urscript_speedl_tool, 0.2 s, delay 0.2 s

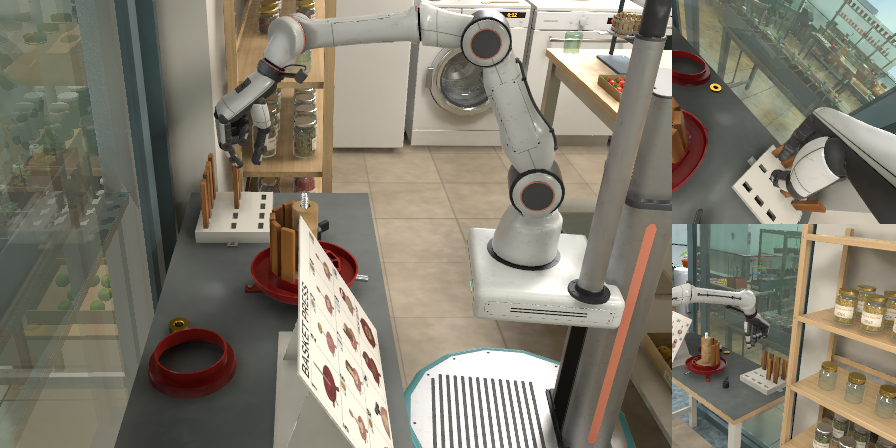R -186 661 1466, 8 100 2, -95 8 -32, 7, tips 21 46 177, 22 87 178, 9 62 105, -14 57 94, -30 55 85. Base. Camera 870, 1 49 87, 100 -2 0

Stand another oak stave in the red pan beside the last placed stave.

speedl(in_tool([-0.183, 0.034, 0.022, -0.08, 0.02, 0.50]), a=5)
rq_move(242)
set_thumb([0.000, 0.000, 0.000])
set_index([0.000, 0.000, 0.000])
set_middle([0.000, 0.000, 0.000])
set_ring([0.000, 0.000, 0.000])
set_little([0.000, 0.000, 0.000])
set_base([0.000, 0.000, 0.00])
